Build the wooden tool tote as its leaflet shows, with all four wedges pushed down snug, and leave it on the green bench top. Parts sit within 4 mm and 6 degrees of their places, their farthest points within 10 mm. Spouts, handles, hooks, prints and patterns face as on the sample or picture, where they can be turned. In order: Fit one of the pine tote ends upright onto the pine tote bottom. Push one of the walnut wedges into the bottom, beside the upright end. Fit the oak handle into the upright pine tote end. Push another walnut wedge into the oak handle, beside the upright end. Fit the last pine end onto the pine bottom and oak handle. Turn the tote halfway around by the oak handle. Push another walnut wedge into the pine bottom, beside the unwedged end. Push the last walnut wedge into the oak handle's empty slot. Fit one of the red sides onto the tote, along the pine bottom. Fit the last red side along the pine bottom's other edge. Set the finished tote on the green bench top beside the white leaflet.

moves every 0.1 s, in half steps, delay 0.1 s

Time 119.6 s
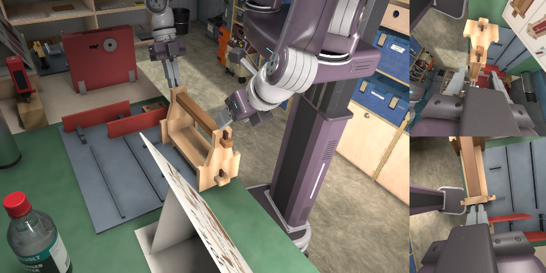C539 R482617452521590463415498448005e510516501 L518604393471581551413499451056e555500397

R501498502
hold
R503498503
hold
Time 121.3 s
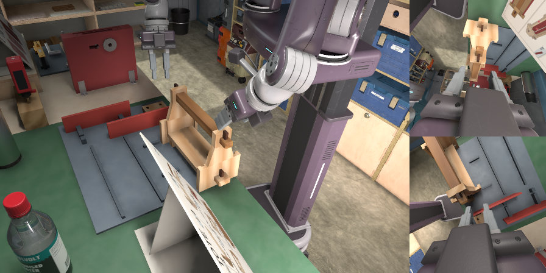C539 R469615458503591459401498487026e509513505 L518604393471581551413500451056e555500397

R477512506500536500500
R479514506500536500500
R481516505501536502500
R482516504501536502500
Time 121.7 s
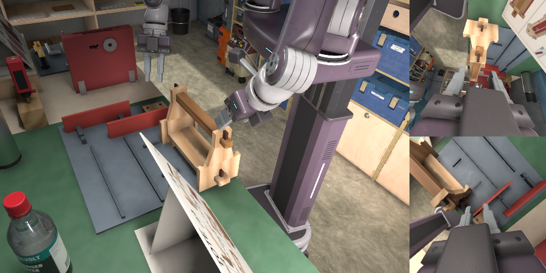C539 R465618458493591460401498512026e509514505 L518604393471581551413500451056e555500397

R484518504500536500500
R484520504500536500500
R486520503501536502500
R488520502499536503500
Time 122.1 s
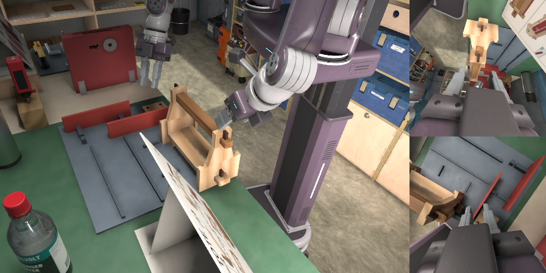C539 R460623458481591464409498542026e508516502 L518604393471581551413500451056e555500397

R491524503498534501500
R492526503498534501500
R494526502498536501500
R496528501498536501500
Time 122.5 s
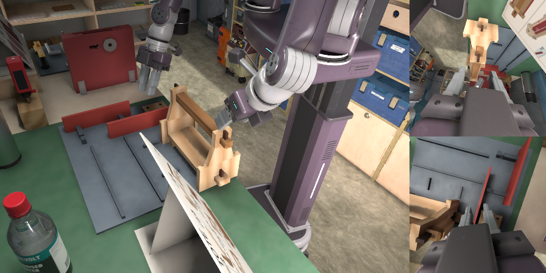C539 R459629458473591468422499563026e508520499 L518604393471581551413499451056e555500397

R496528499498536501500
R497530499498534501500
R502528499498532501500
R503526501498530501500
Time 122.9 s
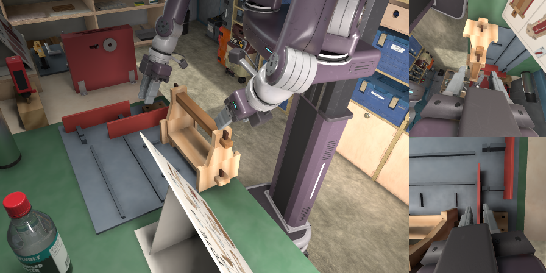C539 R458636457465591475442500581026e507525495 L518604393471581551413500451056e555500397

R501518502498520501500
R501510502498512501500
hold
hold
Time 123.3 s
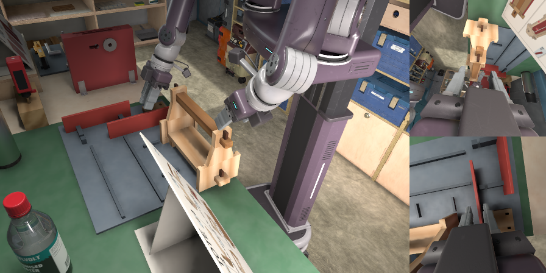C539 R458639457463590479451500587026e507527493 L518604393471581551413500451056e555500397

hold
R501498502
R501500502
R497508499
R492518496
R488528496
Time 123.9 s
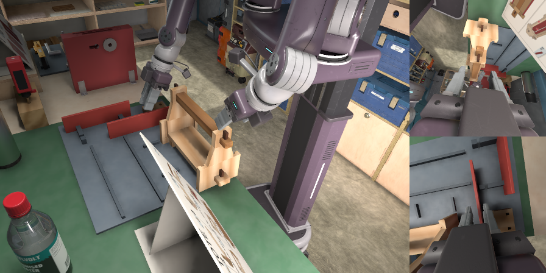C539 R457640457463590479451500587026e506530492 L518604393471581551413499451056e555500397

R485534495
R485530495
R490522497
R496510499
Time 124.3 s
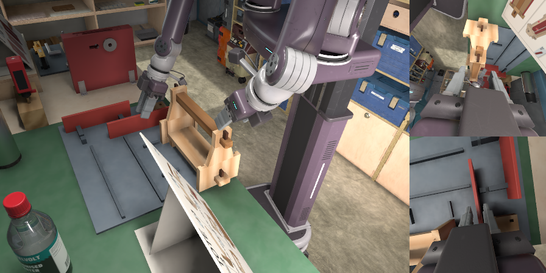C539 R454648455463590479451500587026e503536490 L518604393471581551413500451056e555500397

hold
hold
hold
hold
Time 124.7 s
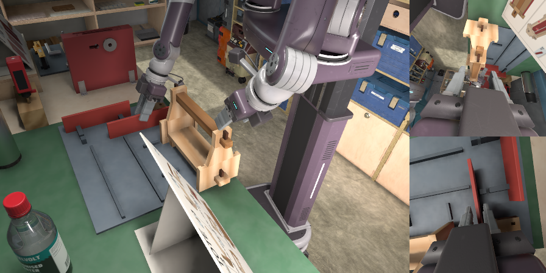C539 R454649455463590479451500587026e503537490 L518604393471581551413500451056e555500397

R501498502498500501473
hold
R503498503500500500500
hold
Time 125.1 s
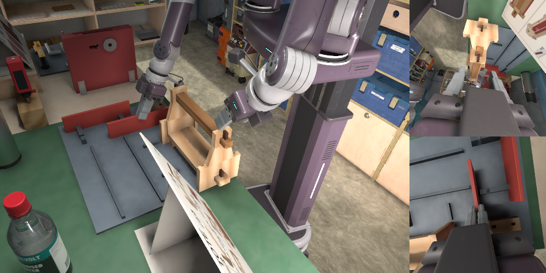C539 R453648455463590478451501587007e503537491 L518604393471581551413500451056e555500397

R501492502
R501480502
R502464499500498500500
R502450493500494500500
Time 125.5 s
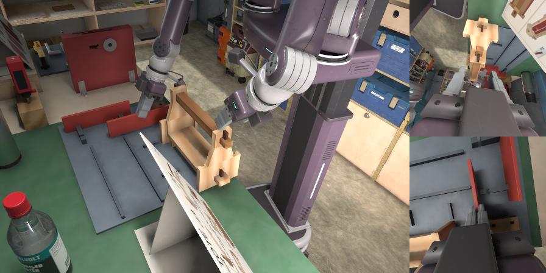C539 R453643454463590478450501586007e503533490 L518604393471581551413500451056e555500397

R502450482499484498500
R501458468497474499500
R500462460497468499500
R503464456497464499500
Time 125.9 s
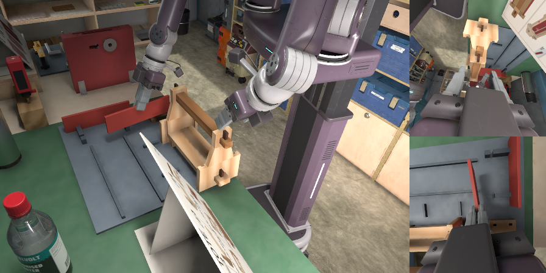C539 R454635448468590471436502576007e502525489 L518604393471581551413500451056e555500397

R507466459497464497500
R509466461497466499500
R512468464497466499500
R514470463497464499500
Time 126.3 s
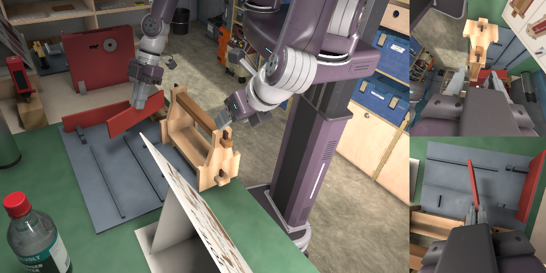C539 R456627437480590462415504553007e501521488 L518604393471581551413500451056e555499397

R517474466497464499500
R520476467498466501500
R523478468500466500500
R525480470500464500500
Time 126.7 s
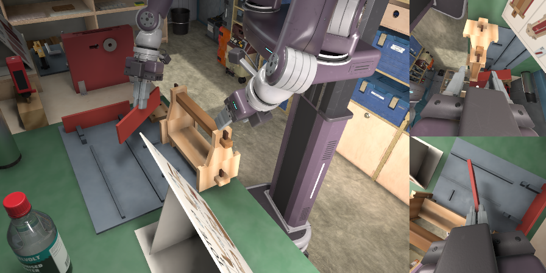C539 R460623431489590458405504532007e502520486 L518604393471581551413500451056e555500397

R528482471498464501500
R530482472498466501500
R532484476498466501500
R534488477498464501500
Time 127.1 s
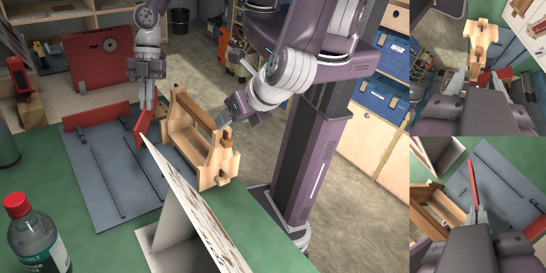C539 R466619424501590456400503505007e503520484 L518604393471581551413500451056e555499397

R536490476498466501500
R537490478499466503500
R540492481501464502500
R542494481501464502500
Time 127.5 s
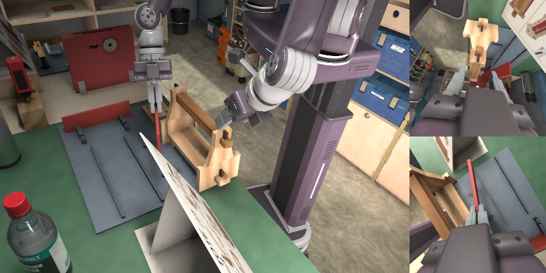C539 R475618419511590458403502478007e505521481 L518604393471581551413500451056e555499397

R543496482499466503500
R545498484499466503500
R543508491499470503500
R542524498500476500500
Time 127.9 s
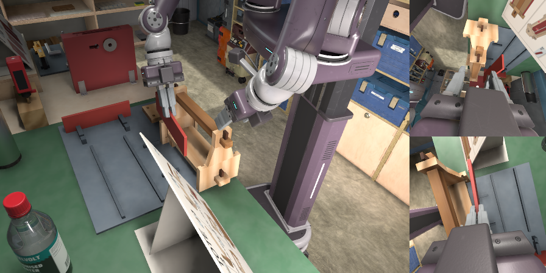C539 R485619415520590462412500452007e507522478 L518604393471581551413500451056e555499397

R533532503500486500500
R520530508
R512520509
Re492498490
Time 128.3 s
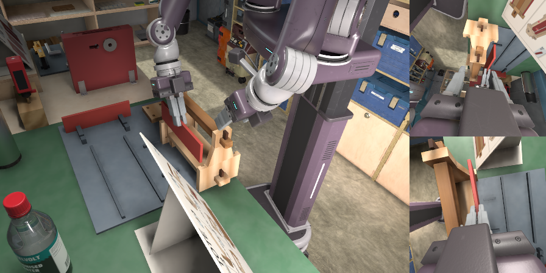C539 R489625416522590463414500448007e508526476 L518604393471581551413500451056e555499397

hold
R501498502
hold
R501498504500500500509
R504498505503500501500
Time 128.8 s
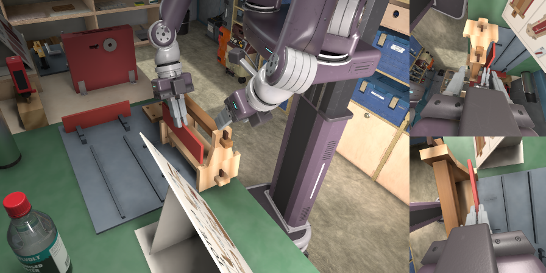C539 R489626416522590463414500448007e508525476 L518604393471581551413500451056e555499397

R504502505504500501500
R504506505503500501500
R503508503
R504506499501500502509
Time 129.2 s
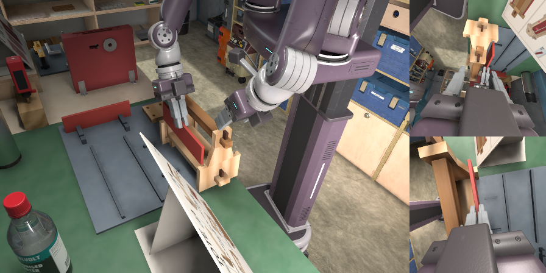C539 R490627416521591465414500448007e508526475 L518604393471581551413500451056e555499397

R504508499500500500500
R503508501
R501508504497500499500
R499508504495500498500
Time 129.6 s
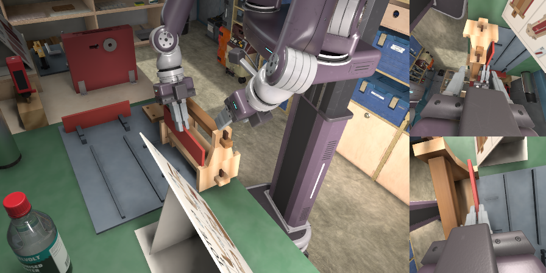C539 R490629416522591465414501448007e508528474 L518604393471581551413500451056e555499397

R499504504495500498500
R499500504
hold
hold
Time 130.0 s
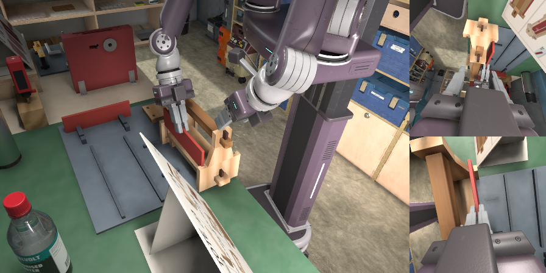C539 R490630416523590463414501448007e507529475 L518604393471581551413500451056e555499397

R501502504501500497500
R501504504504500492500
R501506504506500487500
R503506503510500486500
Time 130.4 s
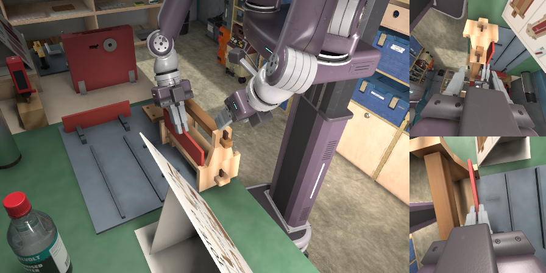C539 R489631416528590466415507448008e505531474 L518604393471581551413500451056e555499397

R506506504509500484500
R503506503509500484500
R503510503509500484509e481534488 Le500502500
R503518503509500484500
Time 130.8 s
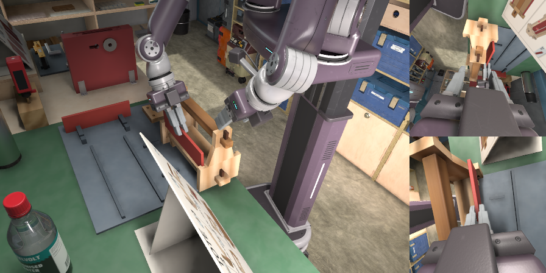C539 R489632416539588474417521449009e502537472 L518603393471581551413499451056e555500397

R505532502506500487509
R506546504
R503542503501500497509
R503534503
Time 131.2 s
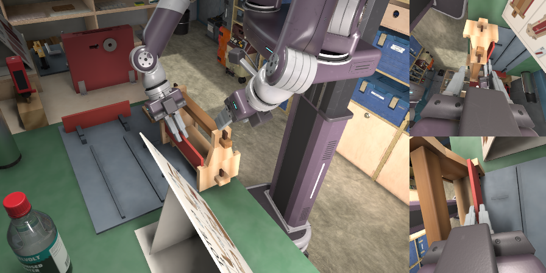C539 R490640416543587475418526449011e500545471 L518604393471581551413500451056e555500397

R503522503
R503514503
R501508504
R501504502
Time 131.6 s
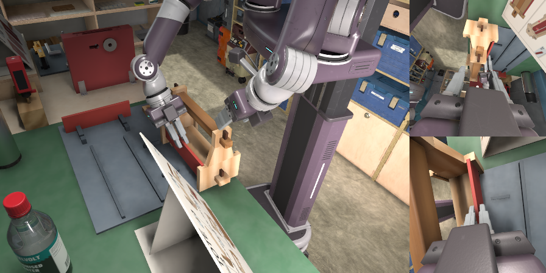C539 R490643416542587475418526450011e500548471 L518603393471581551413499451056e555500397

hold
hold
R501500502500500500511
R501498504
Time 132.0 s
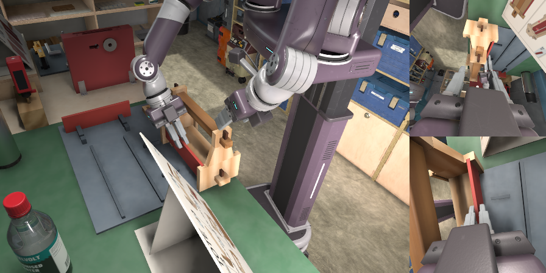C539 R490643416542587476417526450022e500549471 L518604393471581551413500451056e555500397

R498484507497500503500
R491470512496500506500
R485456518496502508500
R476446521496506508503
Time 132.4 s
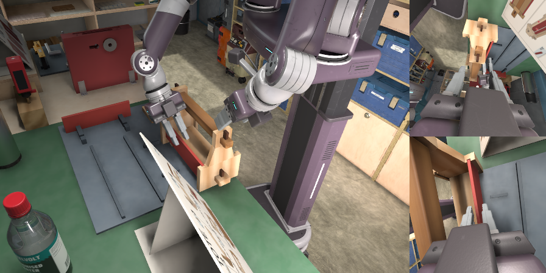C539 R487636419538588473416521451025e500541473 L518604393471581551413500451056e555500397

R459452528499518504500
R441464532504530501500
R436472536506534500500
R434474536504536501500
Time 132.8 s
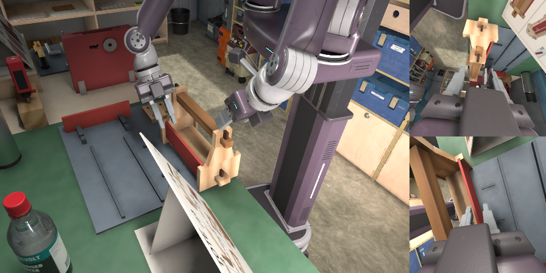C539 R476629424531590468408521468025e497533479 L518604393471581551413500451056e555500397

R436480536504536501500
R440484534505536502500
R443488536504536505500
R445492537504536505500
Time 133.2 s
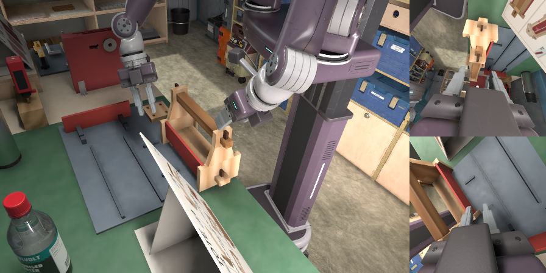C539 R462626432520591463402520495025e493529485 L518604393471581551413500451056e555500397

R446498539504538505500
R448502538502536506500
R450504537502536506500
R452506539503536508500
